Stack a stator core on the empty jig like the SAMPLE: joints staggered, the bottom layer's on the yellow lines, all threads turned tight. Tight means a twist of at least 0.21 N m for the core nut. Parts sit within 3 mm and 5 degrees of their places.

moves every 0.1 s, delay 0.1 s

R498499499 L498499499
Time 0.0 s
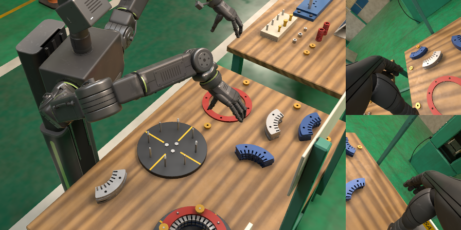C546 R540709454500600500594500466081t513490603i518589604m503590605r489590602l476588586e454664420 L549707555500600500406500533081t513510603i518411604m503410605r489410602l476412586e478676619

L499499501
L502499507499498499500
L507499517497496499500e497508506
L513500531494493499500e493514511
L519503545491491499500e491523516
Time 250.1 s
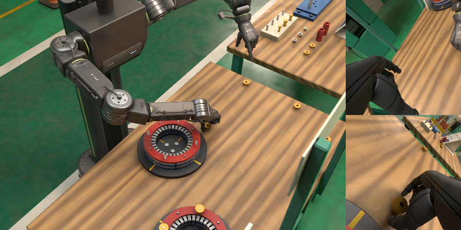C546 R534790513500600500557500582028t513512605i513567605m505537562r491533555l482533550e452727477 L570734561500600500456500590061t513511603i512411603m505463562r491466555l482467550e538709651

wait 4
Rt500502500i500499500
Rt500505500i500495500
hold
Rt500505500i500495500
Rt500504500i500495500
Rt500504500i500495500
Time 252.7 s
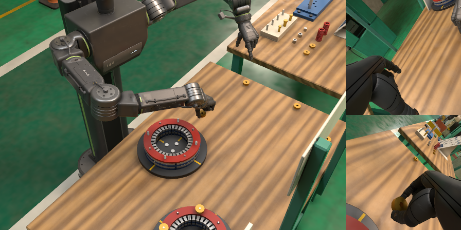C546 R527769510500600500557500582013t513521605i512556605m506537554r492534549l482533544e445714469 L570734561500600499456500590061t513511603i512411603m505463562r491466555l482467550e538709652

R423483470
R421492470
R421498470e421500480
R424503471r500501499l500501499e423503487
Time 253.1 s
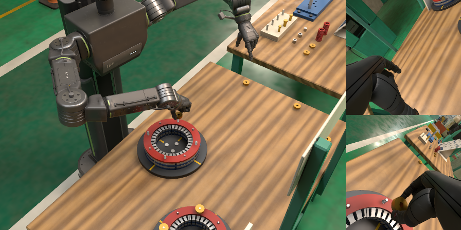C546 R504761501501600500557500582013t513521605i512556605m506538553r492535548l482534543e422709459 L570734561500600499456500590061t513511603i512411603m505463562r491466555l482467550e539709651

R429509473e430503494
R442515479
R458519485
R475515491
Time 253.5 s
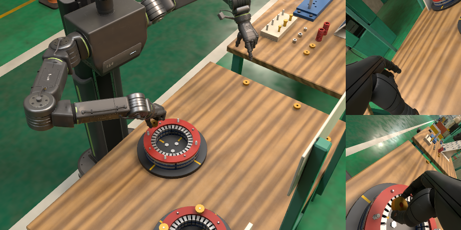C546 R482763492501600500557500582013t513521605i512556605m506538553r492536547l482535543e399710455 L570734561500600500456500590061t513511603i512411603m505463562r491466555l482467550e539709651

hold
hold
R498501500
hold
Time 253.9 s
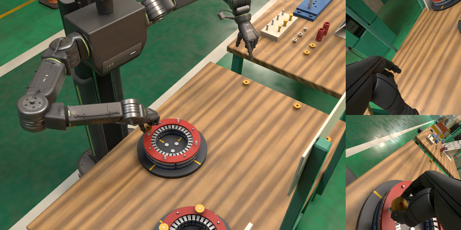C546 R476767490500600500557500582013t513521605i512556605m506538553r492536547l482535543e393712456 L570734561500600500456500590061t513511603i512411603m505463562r491466555l482467550e539709651

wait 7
R499501500
R499503500
R499505500
R499506500
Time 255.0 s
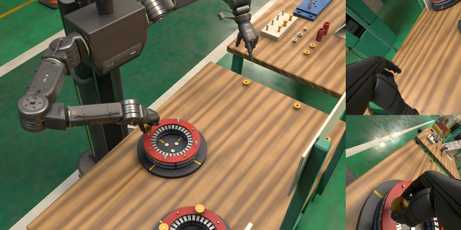C546 R476768490500600500557500582013t513521605i512556605m506538553r492536547l482535543e393712456 L570734561500600500456500590061t513511603i512411603m505463562r491466555l482467550e539709651

R499506501t500518494
R499506501
R499506501
R499506500
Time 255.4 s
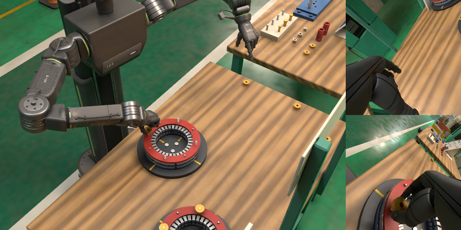C546 R476770490500600500557500582013t513521604i512556605m506538553r492536547l482535543e393713456 L570734561500600500456500590061t513511603i512411603m505463562r491466555l482467550e539709651

R499506500
R499505500
R499504500
hold
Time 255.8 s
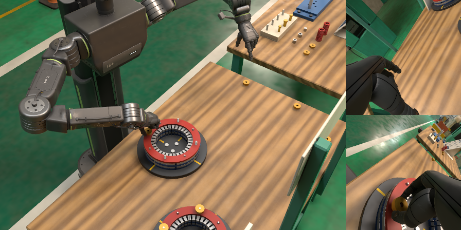C546 R476772490500600500557500582013t513521604i512556605m506538553r492536547l482535543e393714456 L570734561500600500456500590061t513511603i512411603m505463562r491466555l482467550e539709651

hold
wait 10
R500500497t501517495i503483495
R501499484t500508498i501492498
R502498470t500499500i500499500
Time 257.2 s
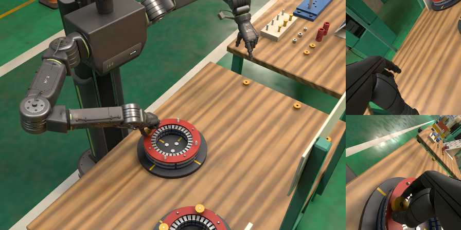C546 R476772490500600500557500582013t513521604i512556605m506538553r492536547l482535543e393714456 L570734561500600500456500590061t513511603i512411603m505463562r491466555l482467550e539709651

R498498465i500499499
R492499471t500494501i501496499
R482500487t500495500i501498499
R477499503t500493500i500505500m500499503r500499502l500500501e481498503
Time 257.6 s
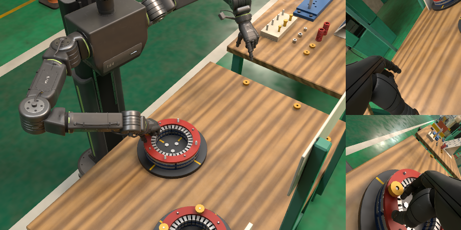C546 R477772482500600500557500582015t513522604i512559605m506538553r492536547l482535543e392715456 L571734561500600500456500590061t513511603i512411603m505463562r491466555l482467550e539709651

R477499517t500492500i500508500m500499506r500498505l500498504e481496503
R480499524m500499506r500499505l500499503
R489501526t500497500i501510501m500500505l501499505
R499501521i500513501m500500504r500500502
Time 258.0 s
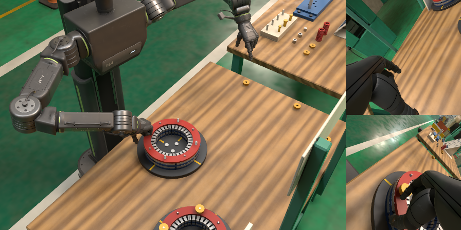C546 R469772483500600500557500582022t513513604i513557604m506537558r492534551l481534546e386714457 L570734561500600500456500590061t513511603i512411603m505463562r491466555l482467550e538708651

R511501509i500513501r500500502l501499503
R519500495
R520500483i499500500r500500502l500500501
R517500475
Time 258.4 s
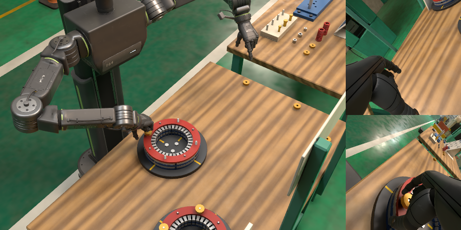C546 R470772487500600500557500582029t513512604i514570605m506537562r492534553l482533549e388714457 L570734561500600500456500590061t513511603i512411603m505463562r491466555l482467550e538708651

R509500475i499491500
R498500479i499487501
R487500492i500488500
R480499506i500496500e483496502
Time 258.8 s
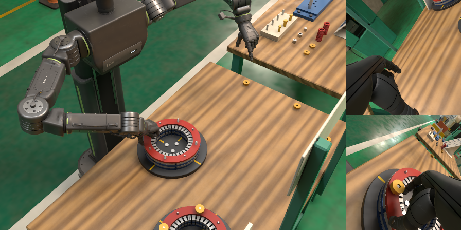C546 R475772480500600500557500582029t513512604i512569605m506537562r492534555l482533550e391715456 L570734561500600500456500590061t513511603i512411603m505463562r491466555l482467550e539708651

R478499519i500501500
R481499526
R489500527i501508501
R499501522i501512501
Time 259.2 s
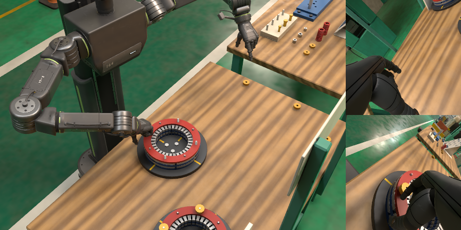C546 R469772483500600500557500582023t513512604i513557604m506537562r492534555l482533550e385714457 L570734561500600500456500590061t513511603i512411603m505463562r491466555l482467550e539709651

R511501509i500513501
R519501495i500507500
R520500482i499500500
R517499475i499496500
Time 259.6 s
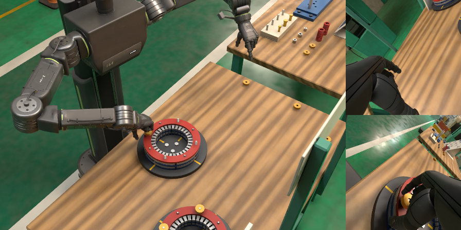C546 R471772487500600500557500582030t513512604i514572606m506537562r492534555l482533550e388715457 L570734561500600500456500590061t513511603i512411603m505463562r491466555l482467550e539709651

R509499475i499491500
R498500479i499487500
R486500492i500487499e490496501
R479500506i500496500e483495502
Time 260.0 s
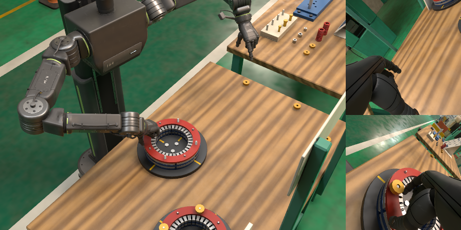C546 R475772480500600500557500582028t513512604i513568605m506537562r492534555l482533550e391715456 L570734561500600500456500590061t513511603i512411603m505463562r491466555l482467550e539709651

R478499519i500501500e482497503 Le501501499
R481500526i500504501e486500503
R489500527i501509501e495499501
R500501522i500512501e504499499
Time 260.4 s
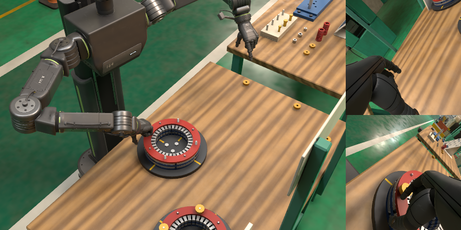C546 R469772483500600500557500582023t513512604i513557604m506537562r492534555l482533550e385714457 L570734561500600500456500590061t513511603i512411603m505463562r491466555l482467550e539709651

R511501509i500512501
R519500495i500504500
R520500482i500499500
R517500475i499496500
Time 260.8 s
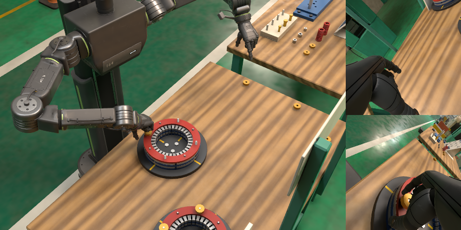C546 R470772488500600500557500582029t513512604i513570606m506537562r492534555l482533550e388714456 L570734561500600499456501590061t513511603i512411603m505463562r491466555l482467550e539709651

R509500474i499491500
R499500479i499487500
R487499492i500487500
R479499506i500495500
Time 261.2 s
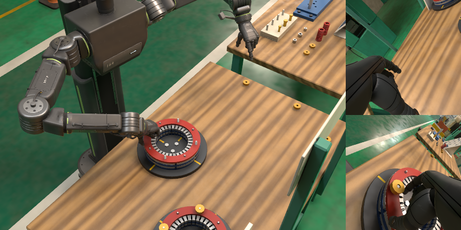C546 R476773481500600500557500582030t513512604i513572605m506537562r492534555l482533550e392715456 L571734561500600500456500590061t513511603i512411603m505463562r491466555l482467550e539709651

R478499518i500501500
R481500526i500504500
R489501527i500509501
R499501522i500512501
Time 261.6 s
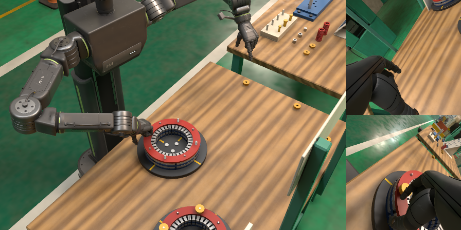C546 R469772483500600500557500582023t513512604i513557604m506537562r492534555l482533550e386715457 L570734561500600500456500590061t513511603i512411603m505463562r491466555l482467550e539709651

R511501508i500513501e514496497
R519500495e520496496
R520500482i499500500
R518499475
